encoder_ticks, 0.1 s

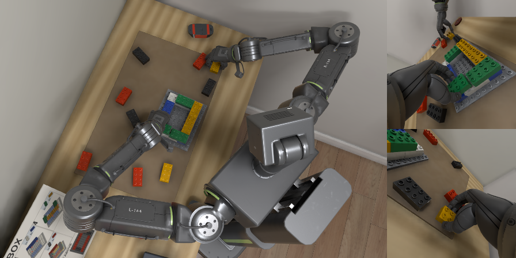R joints 102 87 -127 131 50 -39 39, 406 -287 28, 0 0 -100, 93 37 0, 27, tips 12 18 104, 20 57 105, 5 58 105, -9 36 47, -19 36 43. L joints 105 41 -123 130 63 -31 32, 380 35 64, 0 0 -100, -35 94 0, 27, tips 13 -18 104, 20 -58 105, 5 -57 105, -8 -34 48, -18 -34 44. Torso joints 656. Base. Camera 137 322 1346, 12 -27 -96, -73 -67 10
3212,3038,601,3544,2611,1601,2496,27,12,18,104,20,57,105,5,58,105,-9,36,47,-19,36,43,3242,2515,650,3529,2759,1693,2417,27,13,-18,104,20,-58,105,5,-57,105,-8,-34,48,-18,-34,44,656,0,0,2048

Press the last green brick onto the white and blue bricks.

3212,3038,601,3544,2611,1601,2496,12,14,33,101,19,49,103,5,50,103,-9,36,46,-18,36,43,3222,2514,655,3533,2729,1686,2436,12,14,-33,101,19,-50,103,5,-50,103,-8,-34,48,-18,-34,44,656,0,0,2048
